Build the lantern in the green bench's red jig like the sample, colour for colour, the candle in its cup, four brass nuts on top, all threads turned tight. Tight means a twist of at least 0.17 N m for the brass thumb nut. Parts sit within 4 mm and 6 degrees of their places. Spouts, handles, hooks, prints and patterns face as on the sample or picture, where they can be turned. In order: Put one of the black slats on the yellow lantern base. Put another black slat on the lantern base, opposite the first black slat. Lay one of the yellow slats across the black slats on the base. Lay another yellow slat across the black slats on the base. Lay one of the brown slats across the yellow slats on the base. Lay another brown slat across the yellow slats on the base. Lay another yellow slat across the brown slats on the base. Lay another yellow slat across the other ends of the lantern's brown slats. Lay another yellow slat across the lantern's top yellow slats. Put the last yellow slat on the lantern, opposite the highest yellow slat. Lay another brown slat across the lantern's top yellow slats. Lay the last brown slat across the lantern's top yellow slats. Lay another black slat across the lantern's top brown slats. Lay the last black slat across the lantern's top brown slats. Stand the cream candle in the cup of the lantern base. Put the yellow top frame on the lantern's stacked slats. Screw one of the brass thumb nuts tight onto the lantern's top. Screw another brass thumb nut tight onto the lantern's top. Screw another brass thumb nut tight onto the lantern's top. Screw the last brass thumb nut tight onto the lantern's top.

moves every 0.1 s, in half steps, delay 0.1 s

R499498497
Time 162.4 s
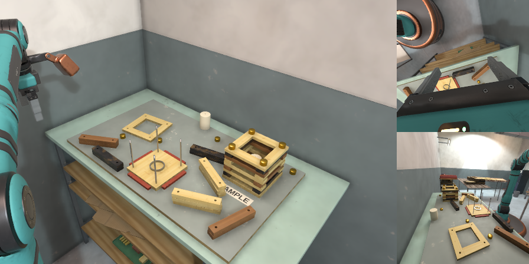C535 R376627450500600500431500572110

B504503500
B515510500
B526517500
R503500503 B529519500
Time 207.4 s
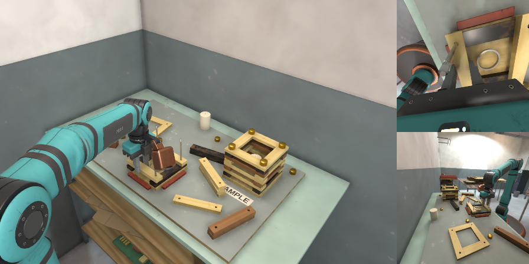C535 R455687454500600499565500576028

hold
hold
R499500497500500500513
hold
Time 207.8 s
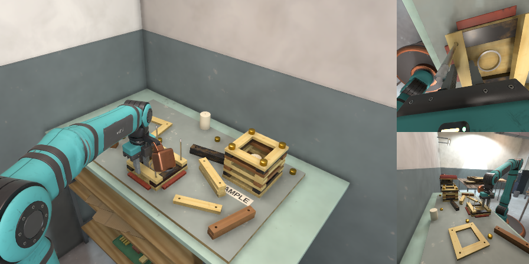C535 R455688454500600500565500576028

hold
hold
R501488498
R501474498
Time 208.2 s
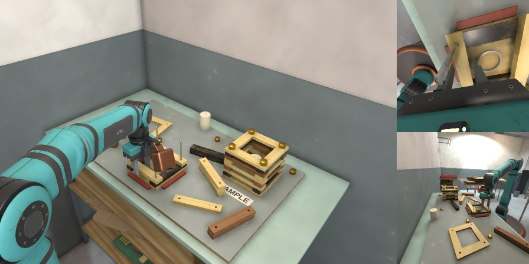C535 R455689454500600500565500576041

R499450497
R497420501
R483404513500496500500
R461408533500488500500
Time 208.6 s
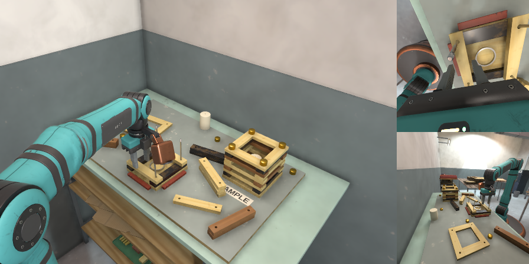C535 R455679455500600500565500576041

R436432554500482500500
R418458569500478500500
R409482576500476500500
R406498579502474501500
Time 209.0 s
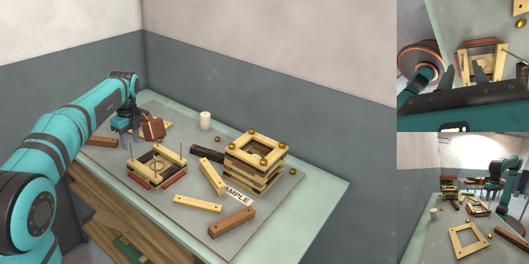C535 R441667467501600499554500584041

R406506579502472501500
R406510579502472501500
R407514577501474503500
R407516577501474503500
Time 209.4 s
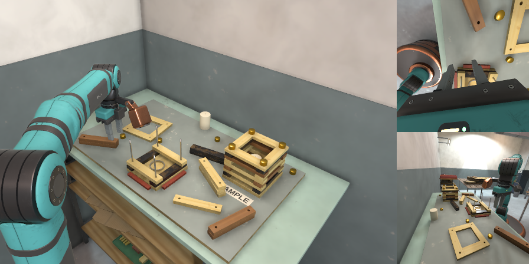C535 R424669482501600500539500592041

R409518576499474502500
R411520577500476500500
R418522569502478501500
R430524560502480501500
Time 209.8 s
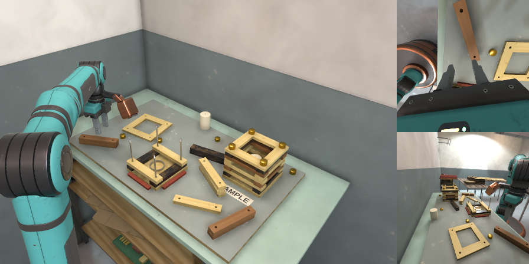C535 R410672494501600499526501597041

R447526543501484503500
R464528530501490503500
R480524514502494501500
R490516505
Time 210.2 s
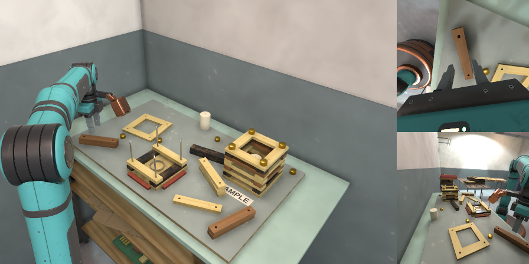C535 R401678502500600500517500599041

R498508499
hold
hold
hold
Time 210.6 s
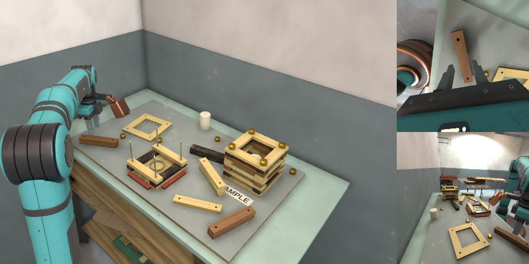C535 R400680503500600500516500599041

R501514498
R501532498
R501550498
R501554498
R501544498
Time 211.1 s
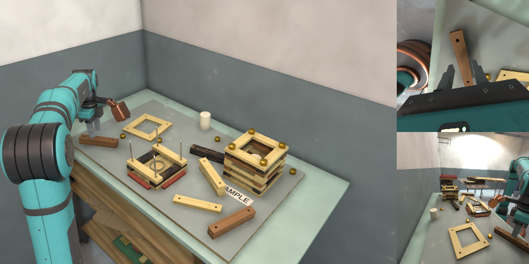C535 R400685503500600500516500599041

R501532498
hold
hold
R499498497
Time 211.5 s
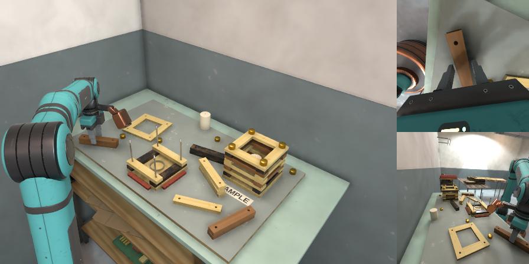C535 R400692503500600500516500599041

R499498497500500500494
hold
hold
R501498496500500500494
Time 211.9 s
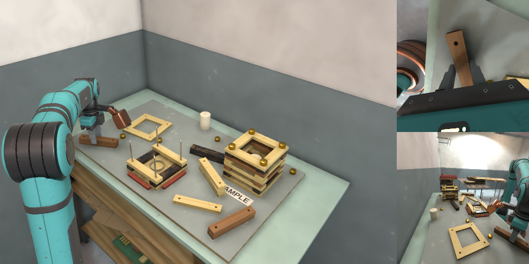C535 R400692503500600500516500599035

hold
R501496498500500500494
hold
R499496497500500500494
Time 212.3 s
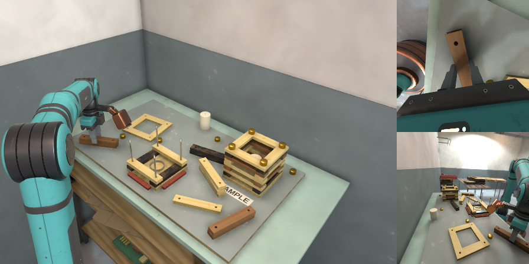C535 R400692503500600500516500599029

hold
hold
R501498498
hold
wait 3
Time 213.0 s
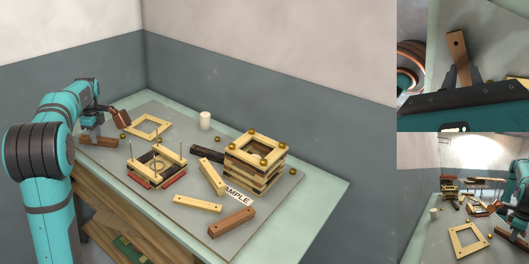C535 R400692503500600500516500599028

R501482496
R504466495500498500500
R520442486500490500500
R538430475500480500500
R557426465502468501500
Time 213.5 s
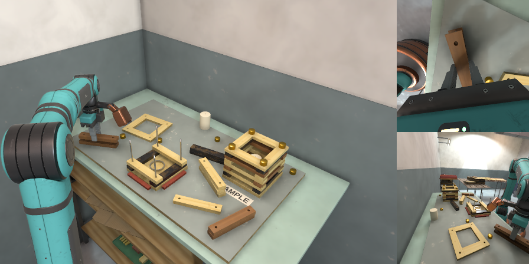C535 R402688502500600499514500599028

R570430459502462501500
R575440455500458500500
R578444453500458500500
R578450453501458498500
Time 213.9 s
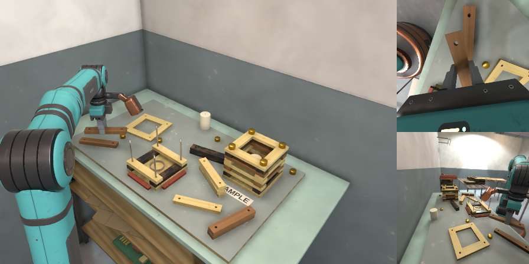C535 R413675496500600500492500600028

R578450453501458498500
R578450453501458498500
R578452453500458500500
R578452453500458500500
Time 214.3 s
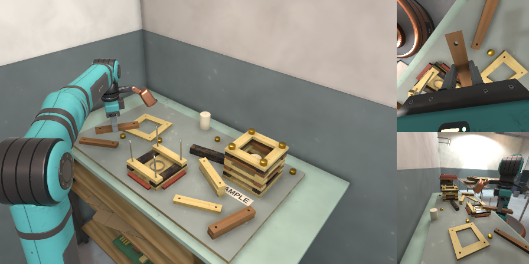C535 R428667488500600500465500594028

R575454455500458500500
R575456455501458498500
R572460458501460498500
R565472461501464498500
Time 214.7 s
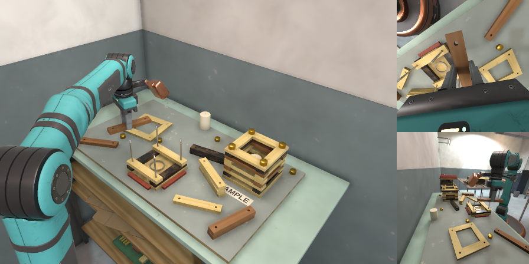C535 R442659480499600500441499581028

R554482466500470500500
R539498474500478500500
R528508482500486500500
R512512489
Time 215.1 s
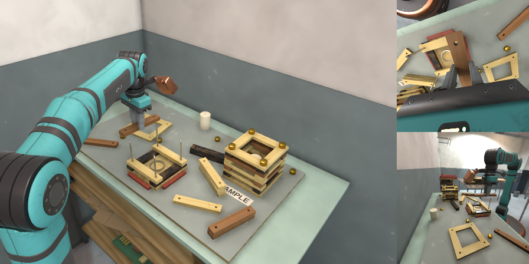C535 R452655474500600500426499567028

R506508496
hold
R501500498
hold
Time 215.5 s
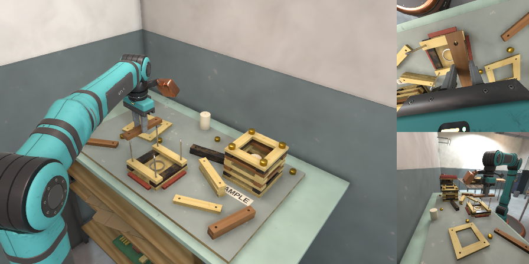C535 R454658473500600500424500565028

hold
hold
R499504497
R501514498
R501520498
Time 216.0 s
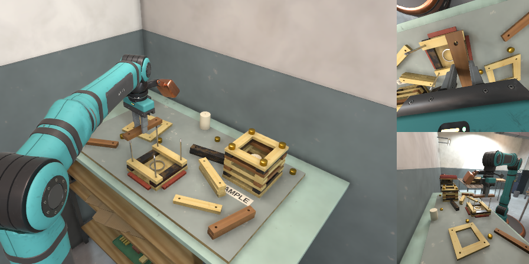C535 R454659473500600500424500565028

R501526498
R501542498
R501562498
R499580496
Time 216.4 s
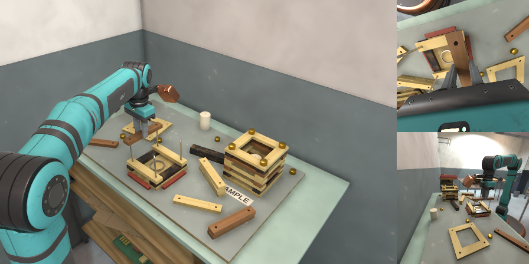C535 R454665473500600500424500565028

R499586496
R499578496
R501560498
R501538498
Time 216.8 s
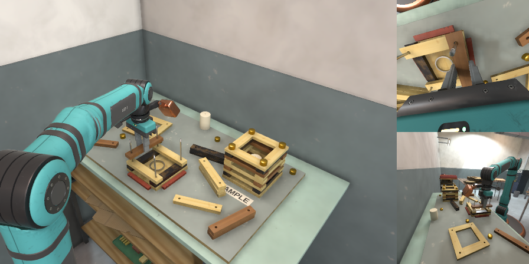C535 R454680473500600500424500565028

R501522498
hold
hold
hold
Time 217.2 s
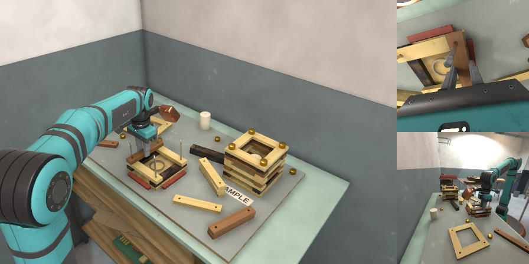C535 R454685473500600500424500565028

R499498497500500500513
hold
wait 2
R501494498
R501480498
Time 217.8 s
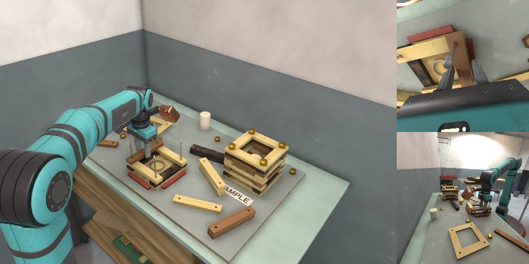C535 R454685473500600500424500565041

R504462495
R521440476500502500500
R544428454500504500511
R569438431500508500500
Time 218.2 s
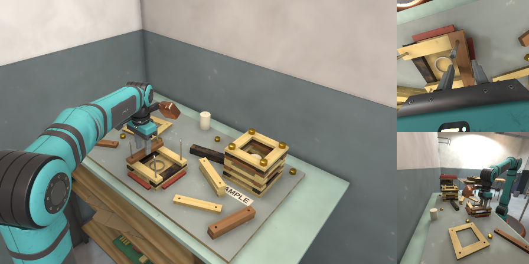C535 R455679472500600500424500565041

R585458416500510500500
R594480408498510499500
R597490407498510499500
R597498405498510499500
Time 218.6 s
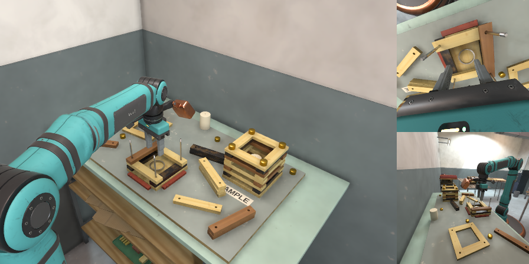C535 R472671456500600500429499570052

R597500405501510498500
R597502405501510498500
R597504405501510498500
R597504405498510499500
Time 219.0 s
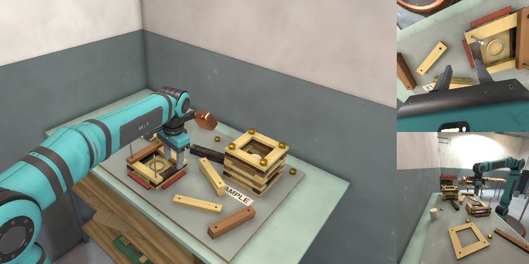C535 R487671442499600501433499574052

R598504403499510497500
R597504405499512497500
R597504405499512497500
R597508405498510499500
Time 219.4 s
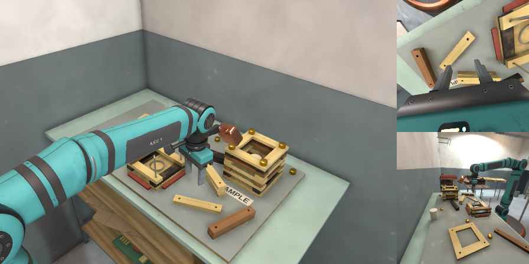C535 R505672425499600501438499578052

R597510407498510499500
R591516411499510497500
R581520421499508497500
R562526439499506497500
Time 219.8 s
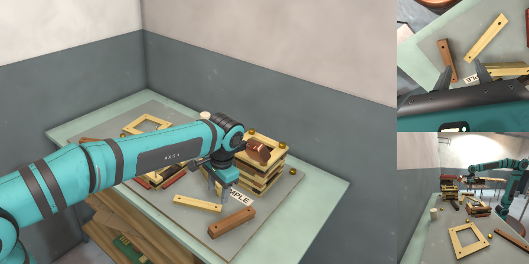C535 R524674406499600501444499583052

R543528458
R521524478498502499500
R508516490
R501508498
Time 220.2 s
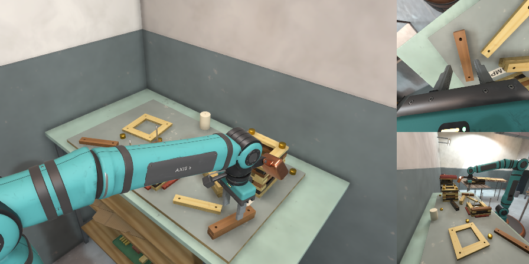C535 R531679399499600501446499584052

hold
hold
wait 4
R497498501
hold
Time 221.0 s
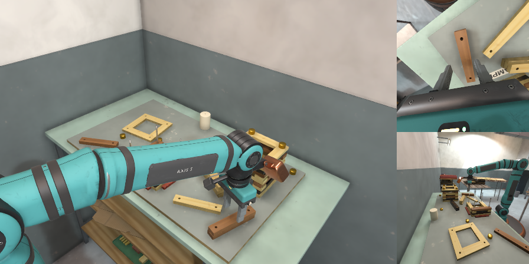C535 R531680399500600500446500584052

hold
hold
R498514499
R498532499
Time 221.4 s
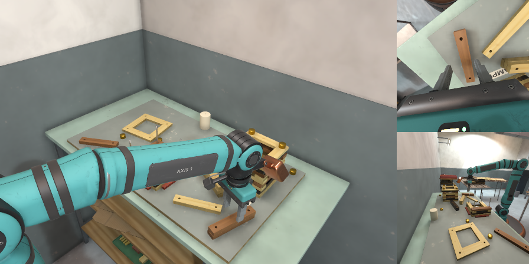C535 R531680399500600500446500584052

R498550499
R500556500
R498548499
R498532499
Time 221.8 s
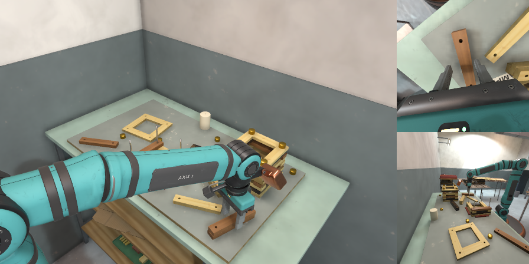C535 R531689399500600500446500584052

R499516497
hold
hold
R498496499500500500494
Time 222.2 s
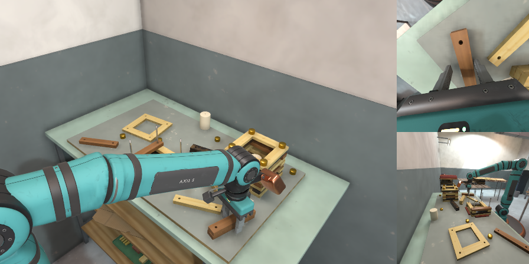C535 R531692399500600500446500584052

hold
hold
R498498499501500498494
hold
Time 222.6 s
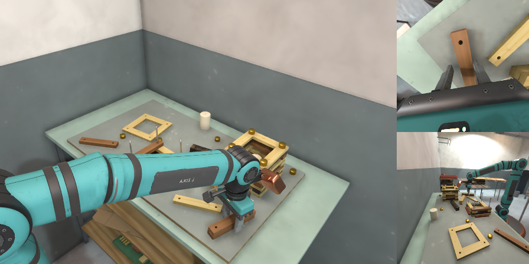C535 R531692399500600500446500584040

R498498499500500500494
hold
R498498499500500500494
R498498499
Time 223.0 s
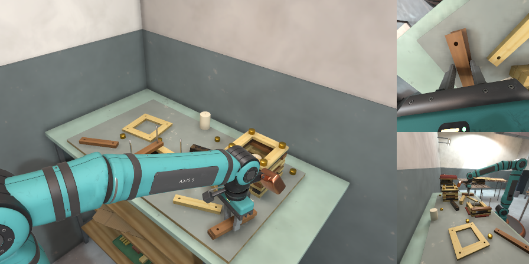C535 R531692399500600500446500584029

R498498499500500500494
hold
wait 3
R498484499
R498464499
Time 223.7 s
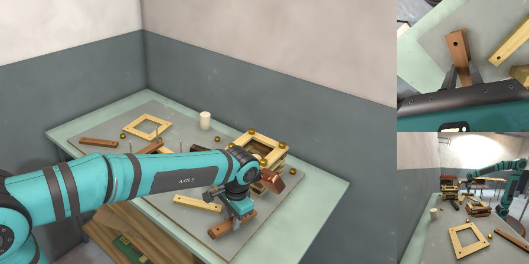C535 R531692399500600500446500584029

R498432499
R495408502
R475402523500496500500
R449412548500492500500
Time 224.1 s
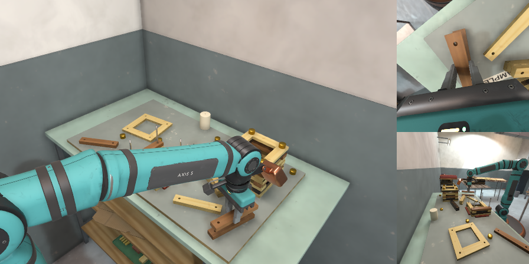C535 R531682400500600500446500584029

R429434568500488500500
R419448578500488500500
R414460580502488501500
R414464582502488501500
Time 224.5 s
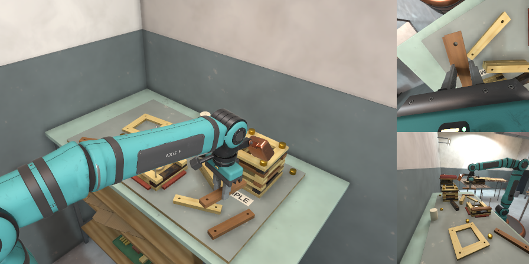C535 R520669410500600499441501581029

R411468583502486501500
R413470584502486501500
R410472585501486503500
R411474583501488503500
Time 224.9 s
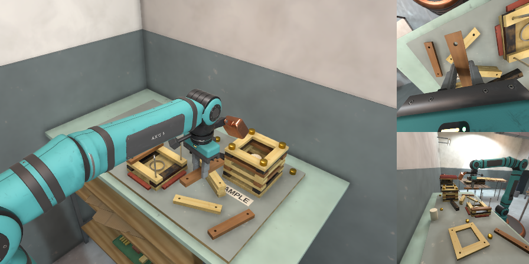C535 R505663426501600500434501575029

R410474585499488502500
R413476584500488500500
R420480576502488501500
R430484564502488501500
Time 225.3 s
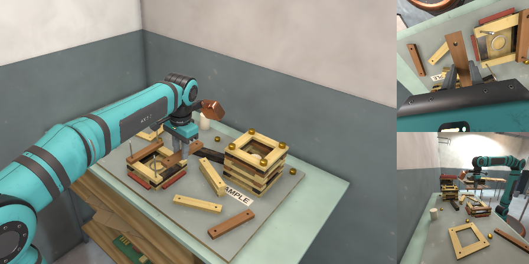C535 R489658441501600499429501570029

R446490551501492503500
R461498537501494503500
R478504520
R491504507
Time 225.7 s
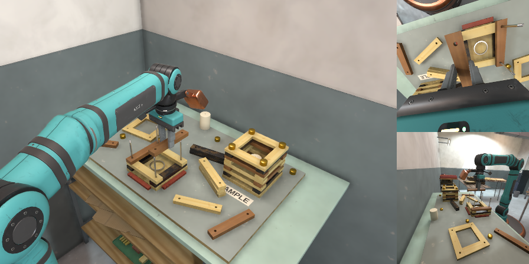C535 R478657452500600500424500566029

hold
R501500498
hold
hold
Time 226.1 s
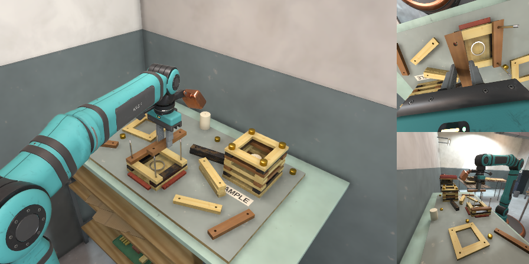C535 R477657453500600500424499565029

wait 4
R499498496
hold
hold
hold
R501502498500502500500
R501508498500504500500
R501514498
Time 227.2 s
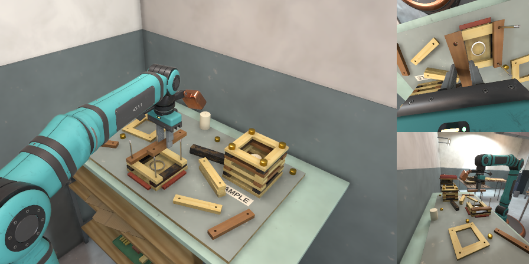C535 R478658452500600500424500565029

R499516497
R499516497
R499514497
hold
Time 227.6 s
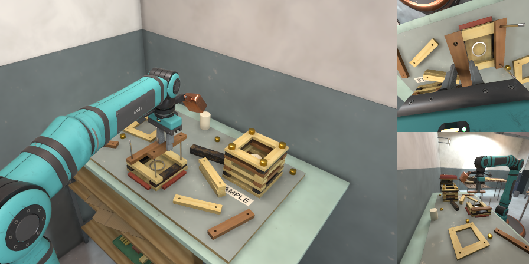C535 R478661452500600500425500567029

hold
R501498498
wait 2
R499510497
R499524497
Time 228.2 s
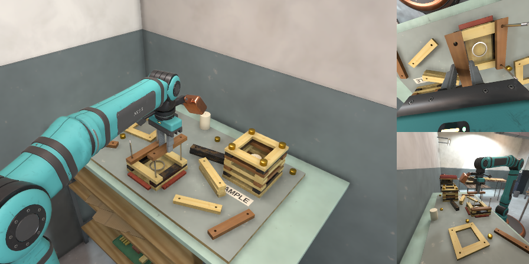C535 R478662452500600500425500567029

R499550497
R501568498
R499576497
R499574497
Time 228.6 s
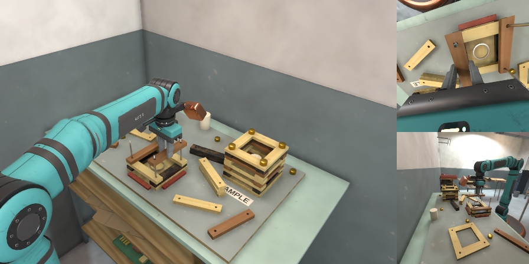C535 R478670452500600500425500566029

R499558497501500498500
R501542498
R501526498
R499516497
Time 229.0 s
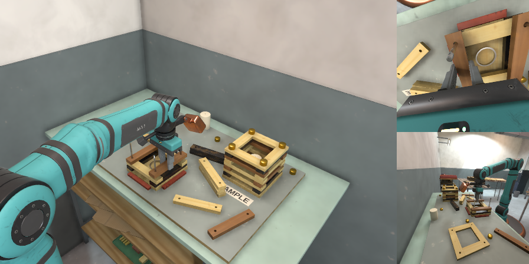C535 R478682452500600500425500566029

hold
R499500497
hold
hold
R501498498500500500513
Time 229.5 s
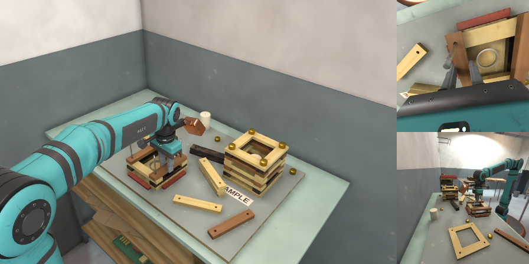C535 R478685452500600500425500567029

hold
hold
hold
R499488497
R499472497
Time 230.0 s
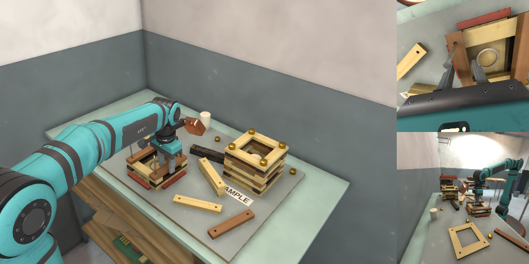C535 R478685452500600500425500566042

R506460500500492500500
R522456504500480500500
R536464506500468500500
R544474507500460500500
